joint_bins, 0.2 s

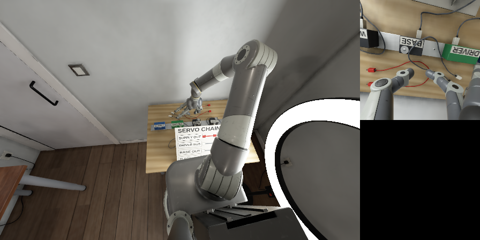R joints 33 53 31 106 -54 38 -76, 579 -63 93, 1 4 -100, -3 100 4, 27, tips 0 -27 176, 30 124 157, 0 24 178, -30 125 157. Torso joints 886. Base. Camera 8 144 941, 52 -10 -85, -19 -98 0

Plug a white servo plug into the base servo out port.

110 137 129 112 127 137 129 46 128 128 128 128 128 128 128 128 128 128 128 128 128 128 128 128
